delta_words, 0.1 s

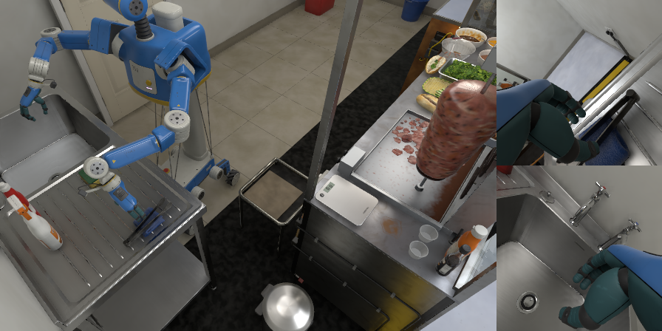R -972 1015 1155, 0 100 0, -68 0 -73, 42, tips 15 18 124, 21 75 125, 4 75 126. L -422 1033 635, 7 99 9, -79 0 61, 41, tips 15 -19 125, 21 -75 125, 4 -75 125. Base. Camera 2026, -1 77 64, 100 1 0

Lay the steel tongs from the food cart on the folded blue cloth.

R right 0 open 1t500500500i500500500m500500500 L left 27 up 24 away 31 tipnear 2 cw 6 tipleft 2 close 1t500500500i500500500m500500500 B500500500
